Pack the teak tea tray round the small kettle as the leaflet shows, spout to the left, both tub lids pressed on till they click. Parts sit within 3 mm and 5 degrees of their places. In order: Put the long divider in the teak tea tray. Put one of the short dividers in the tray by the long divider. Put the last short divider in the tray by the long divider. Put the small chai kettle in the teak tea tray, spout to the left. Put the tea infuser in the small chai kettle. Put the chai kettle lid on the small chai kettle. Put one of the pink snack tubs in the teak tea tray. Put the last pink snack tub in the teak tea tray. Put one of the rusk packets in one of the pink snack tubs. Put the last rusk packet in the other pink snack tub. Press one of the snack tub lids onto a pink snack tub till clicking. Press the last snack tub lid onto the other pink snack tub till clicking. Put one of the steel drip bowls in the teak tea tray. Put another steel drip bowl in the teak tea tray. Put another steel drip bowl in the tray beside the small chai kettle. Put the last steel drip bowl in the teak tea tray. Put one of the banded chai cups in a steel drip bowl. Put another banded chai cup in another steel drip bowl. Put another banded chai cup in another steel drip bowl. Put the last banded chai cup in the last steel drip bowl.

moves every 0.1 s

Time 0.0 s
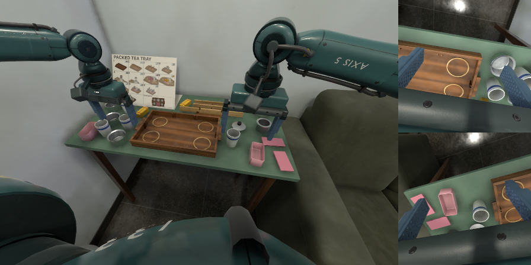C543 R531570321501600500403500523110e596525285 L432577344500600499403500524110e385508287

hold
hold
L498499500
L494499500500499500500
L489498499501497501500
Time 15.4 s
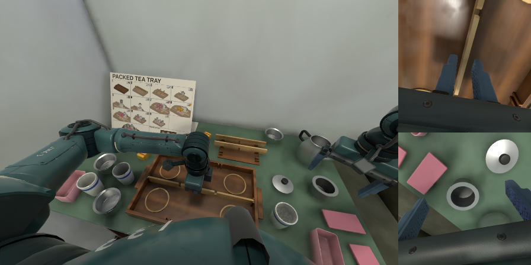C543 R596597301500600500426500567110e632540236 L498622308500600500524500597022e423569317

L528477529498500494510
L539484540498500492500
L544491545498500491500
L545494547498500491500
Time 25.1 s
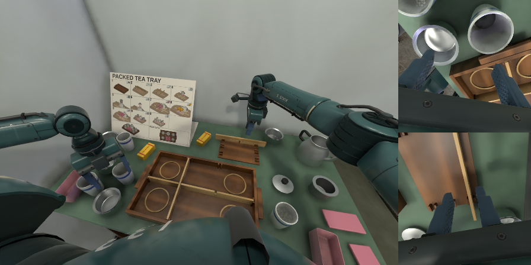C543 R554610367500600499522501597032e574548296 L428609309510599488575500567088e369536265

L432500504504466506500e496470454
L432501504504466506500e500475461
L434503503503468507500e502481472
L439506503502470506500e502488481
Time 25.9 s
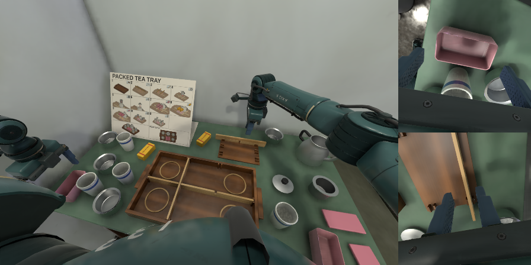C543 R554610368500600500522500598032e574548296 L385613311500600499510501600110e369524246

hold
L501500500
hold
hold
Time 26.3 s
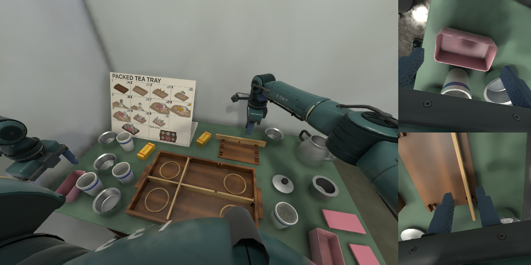C543 R554610368500600500522500598032e574548296 L385613311500600499510501600110e369524246

R500514500500500500486
R501527500
R501533500
R501530500
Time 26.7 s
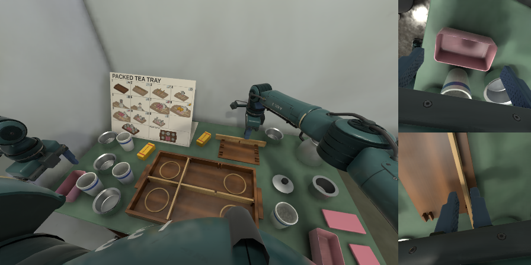C543 R554619368500600500522500598018e572552296 L385613311500600499510501599110e369524246

R500525500
R500519500
R500510500
hold
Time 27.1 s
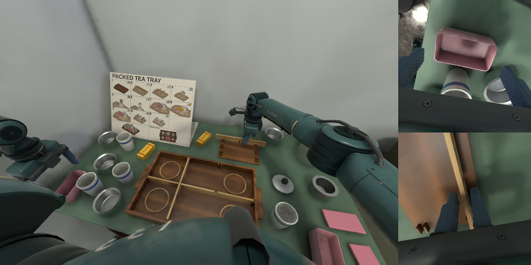C543 R554627368500600500522500598018e568556296 L385613311500600499510501599110e369524247

hold
hold
R500500500500501500482
hold
hold
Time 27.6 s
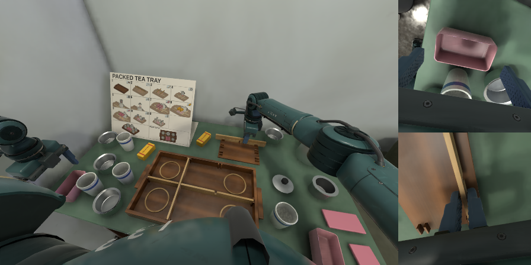C543 R554627368500600500523500597006e568556296 L385613311500600499510501599110e369524247

hold
hold
hold
R500483501
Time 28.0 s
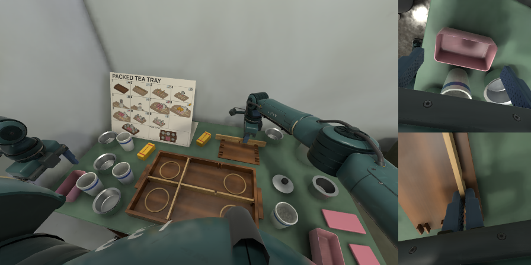C543 R554627367500600500523500597005e568556296 L385613311500600499510501599110e369524247

R499468499500498500500
R492462489500490500500
R485468477499482500500
R478473467500475500500
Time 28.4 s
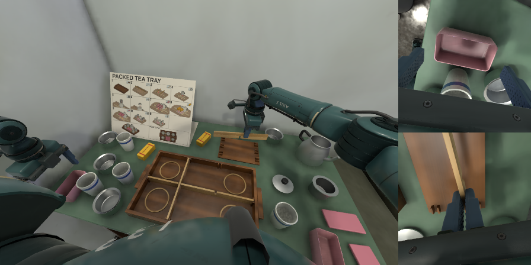C543 R550612362501600500506500600005e579550294 L385613311500600499510501599110e368524247

R472478458500468500500
R467485450499462500500
R464492446499458500500e517493493
R462498444499456500500e511495495
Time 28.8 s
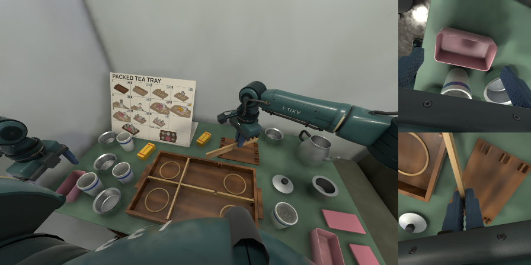C543 R536607341501600501453500588005e590546290 L385613311500600499510501599110e369524247

R462501443499456501500
R462502444499456501500
R463501446499457500500
R466501451499462500500
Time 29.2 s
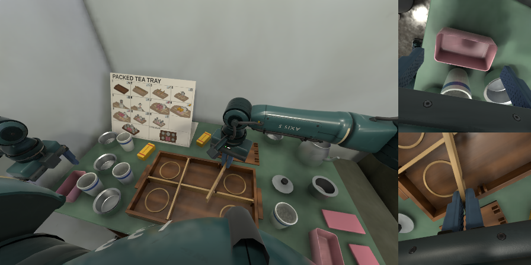C543 R521607319500600500410500544005e590546290 L385613311500600499510501599110e368524247

R475502463499471500500
R484503476499481500500
R492502489499491500500
hold
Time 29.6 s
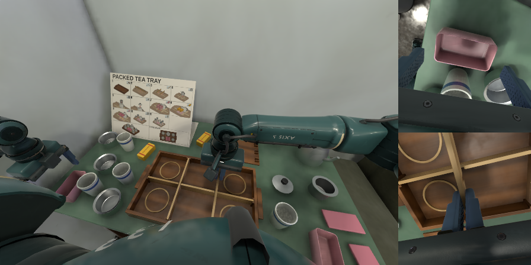C543 R515608310500600499403501522005e587546292 L385613311500600499510501599110e369524247

hold
hold
R500509499499500501500
R500519499497500501500
R500523499497500501500
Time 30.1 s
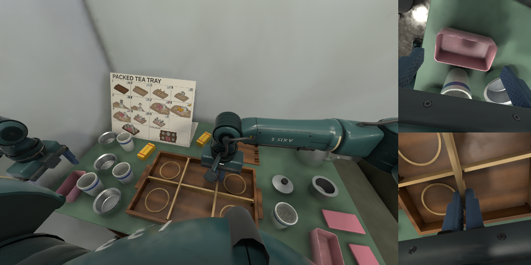C543 R515612310499600497403500522005e587549291 L385613311500600499510501599110e369524247

R500519500497500500500
R500514500
R500510500499500501500
R500507501
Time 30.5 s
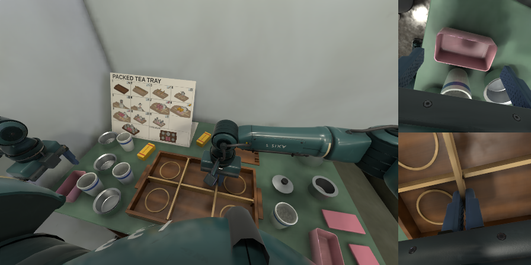C543 R515618310499600494403500522005e587552291 L385613311500600499510501599110e369524247

R501505503
R501505503501500499500
R500507501502500499500
R500509500503500499500
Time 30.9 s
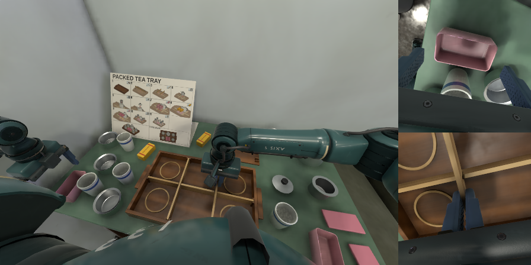C543 R515621310499600495403500522005e586553291 L385613311500600499510501599110e369524247

R500510499504500500500
R500511499
R500511499501500500500
R499509499
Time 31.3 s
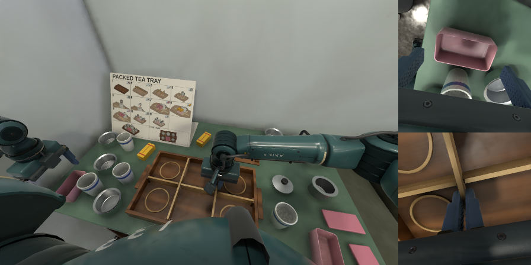C543 R515625310500600499403500522005e586555291 L385613311500600499510501599110e369524247

R500507500
hold
R500501500
hold
hold
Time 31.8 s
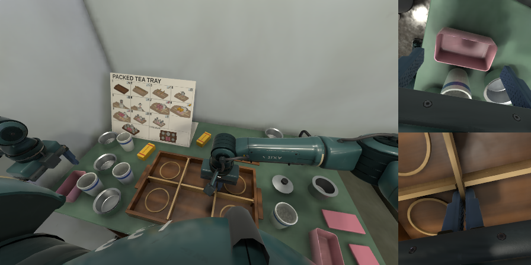C543 R515627310500600499402500522005e586556291 L385613311500600499510501599110e369524247

R500501500500500499517
hold
R500500500
hold
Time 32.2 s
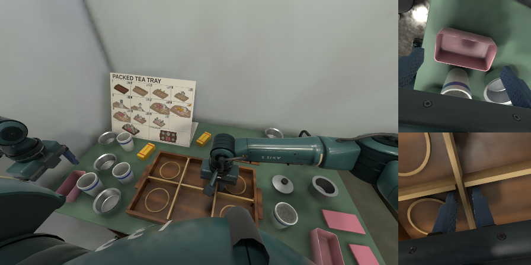C543 R515627310501600499402501522022e585556291 L385613311500600499510501599110e369524247

R500493500
R500483500
R511474504500506501500
R529472511500516501500
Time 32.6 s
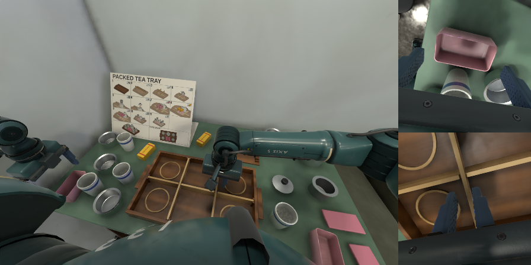C543 R518620311500600499404500528022e588553291 L385613311500600499510501599110e369524247

R548476518500525500540
R557483520500530500540
R561487522500532500540
R562489523500533500540
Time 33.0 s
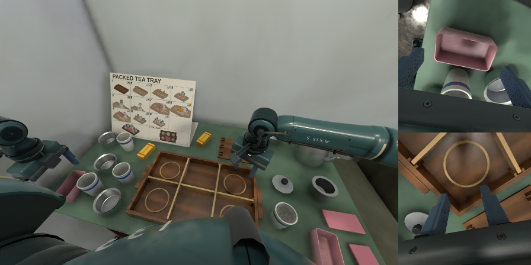C543 R538613318499600500421500561044e603548282 L385613311500600499510501599110e369524247

R563489523500533499540
R563489522500533499539
R562489522500533499500
R562489523500533500500
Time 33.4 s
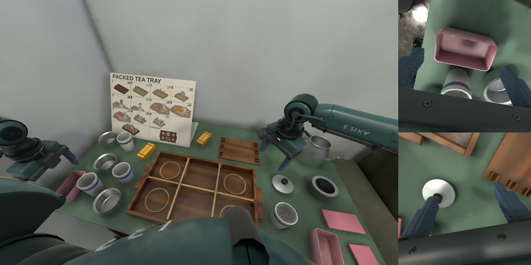C543 R568608329500600500464500593085e614546272 L385613311500600499510501599110e369524247

R562489523500533500500
R562489522500533500500e509490490
R562488522500533499500e504491496
R562488523500532499500
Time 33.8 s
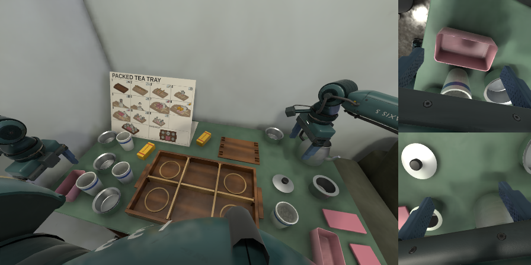C543 R594602338500600499511501599092e618542268 L385612311500600499510501599110e369524246

R561489522500532499500
R559491521500531499500
R550491518500527499500
R537493514500520500500
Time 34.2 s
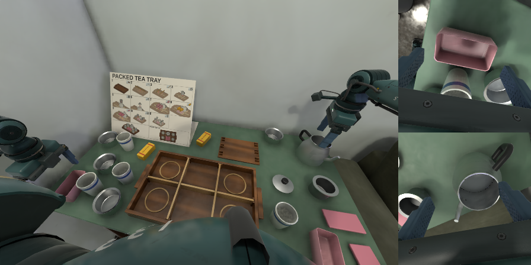C543 R617598346500600499551501586092e615541271 L385612311500600499510501599110e369524246

R522496509501512500500
R509498504
R502500501
hold
hold
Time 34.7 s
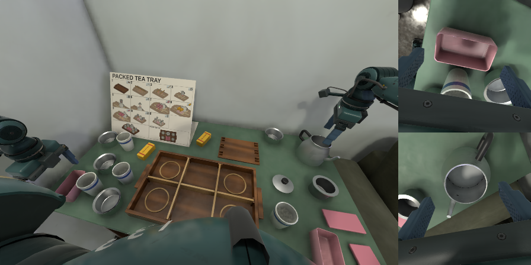C543 R621598347500600500557500582092e613540273 L385613311500600499510501599110e369524246

hold
R500513501499499499492
R501525501
R501528501500499500500
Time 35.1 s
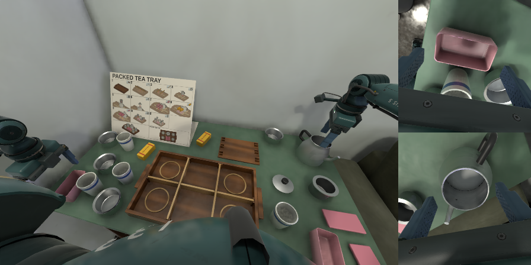C543 R621603348501600499556501583084e612543274 L385613311500600499510501599110e369524246

R501521500
R500511500
R500504500500500500480
hold
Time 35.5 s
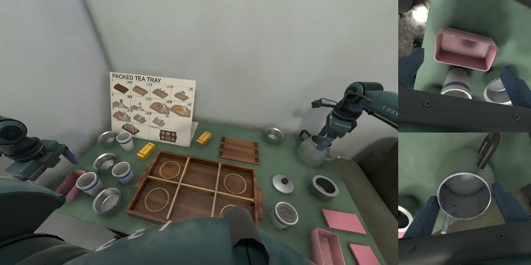C543 R621608348500600499555500583076e612545274 L385613311500600499510501599110e369524246

hold
hold
R500498500
R500491500
R497481500500501500500
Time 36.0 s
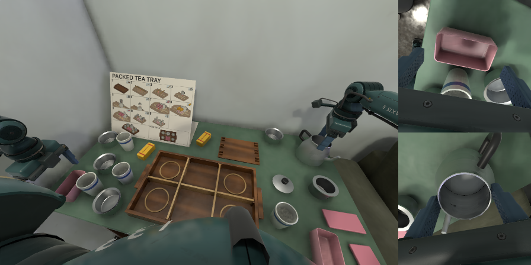C543 R621608348500600499555501583073e612545274 L385612311500600499510501599110e368524246

R485470497500507500500
R471464494500515500500
R454471491500523500500
R442484488500529500500
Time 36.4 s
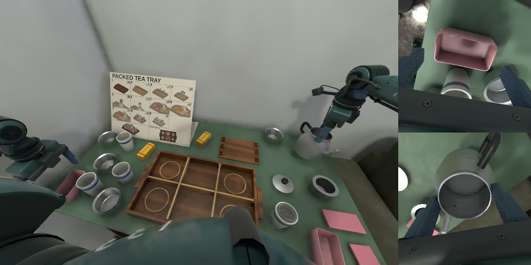C543 R610595346501600499571500571073e615539271 L385612311500600499510501599110e369524246

R435492486500532501500
R435493486500532501500
R435492486500532501500e493493508
R434493487500533500500
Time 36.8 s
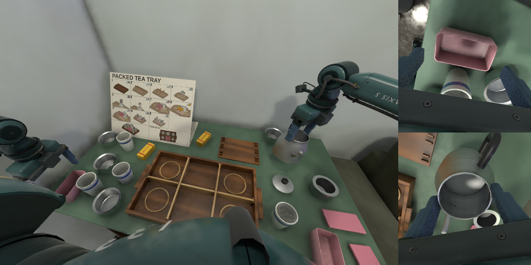C543 R583592340500600500594500533073e614538272 L385612311500600499510501599110e368524246

R434493487500533500500
R434494486499533501500
R435495486499533501500
R435497487500533500500
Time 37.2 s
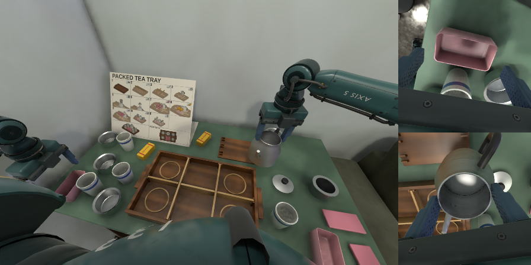C543 R559590335500600500600500492073e607536279 L385612311500600499510501599110e369524246

R435499487500533500500
R435499486500533500500
R436500486500533500500
R436499486500533500500
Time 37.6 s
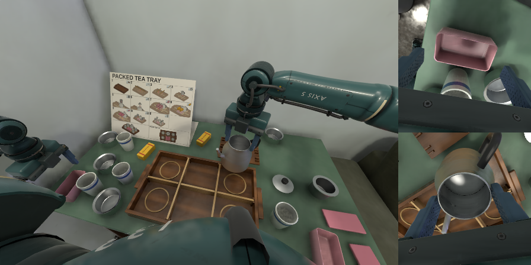C543 R529590329501600500582500443073e592535289 L385612311500600499510501599110e369524246

R437500487500532500500
R441500488500530500500
R454503490500524500500
R470504493500517501500
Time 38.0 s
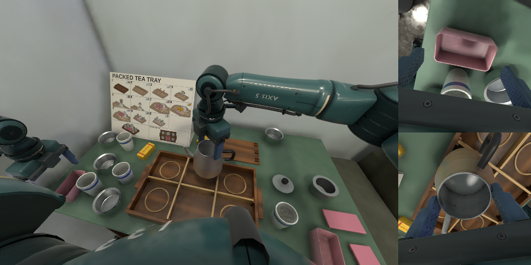C543 R505590324501600500552500415073e575535296 L385613311500600499510501599110e369524246

R486504496500509501500
R496501499
hold
hold
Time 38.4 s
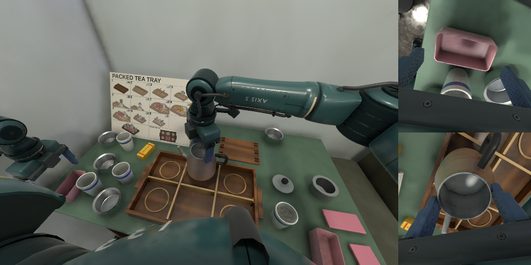C543 R502591323500600500545500411073e572536297 L385613311500600499510501599110e369524246

R500514500
R500529500
R500534500
R500528500
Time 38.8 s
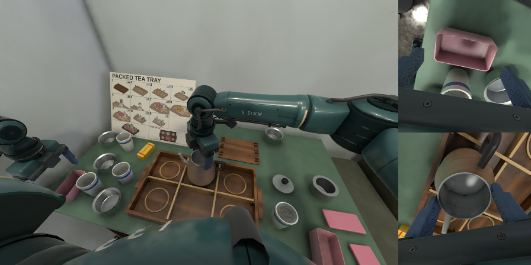C543 R502601323500600500545500411073e571540297 L385613311500600499510501599110e369524246

R500519499
R500510500
R500503500
R500501500500500500511
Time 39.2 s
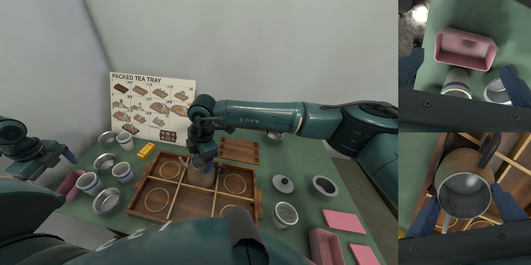C543 R502606323500600500545500411073e571543297 L385613311500600499510501599110e369524246

hold
hold
hold
R500498500
R500491500
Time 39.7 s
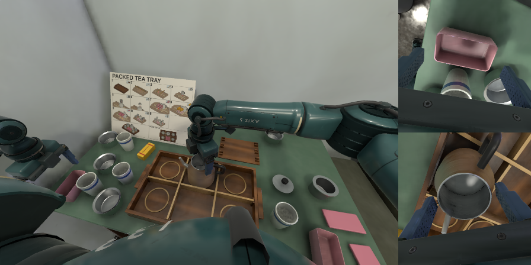C543 R502606323500600500545500411084e571543297 L385613311500600499510501599110e369524246

R504484499
R523483497
R544487494500499500508
R558495493
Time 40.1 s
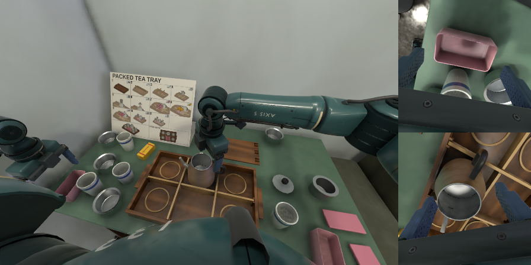C543 R511600322500600500546500411088e580540295 L385613311500600499510501599110e369524246

R561501492
R562506492
R562508491e549499469
R562508491
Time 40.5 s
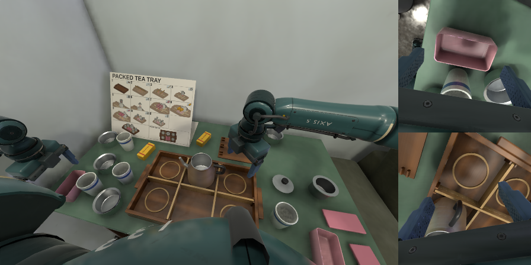C543 R536602318500600500546500411092e602540283 L385613311500600499510501599110e369524246

R562507492
R563508492499499499500
R562508492
R562508492
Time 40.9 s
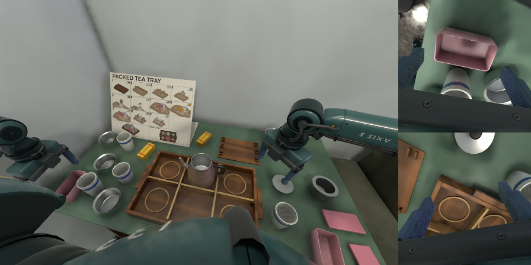C543 R562605314500600499547499412092e618541267 L385613311500600499510501599110e368524247

R562508492
R562508491
R561508491500499500500e518498461
R559507492
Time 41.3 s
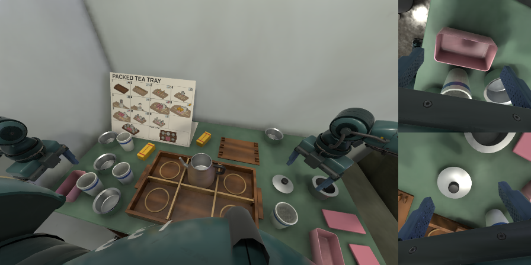C543 R588609311500600499548499412092e628542249 L385613311500600499510501599110e369524247

R555506493
R544505494
R530504496
R515502498
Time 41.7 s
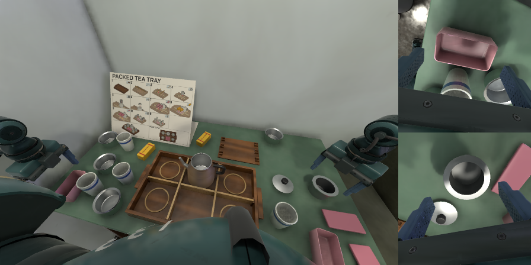C543 R605610308500600499548499412092e631542239 L385613311500600499510501599110e368524247

hold
hold
hold
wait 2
R499499501
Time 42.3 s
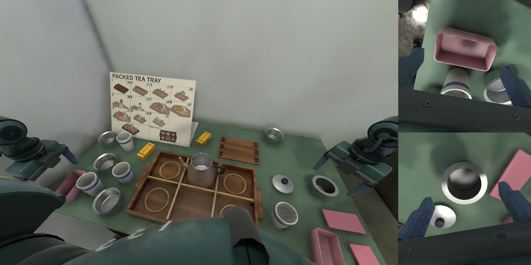C543 R607611308500600499548499412092e631542239 L385613311500600499510501599110e369524247

hold
hold
hold
R501513500500500500496
R501525500
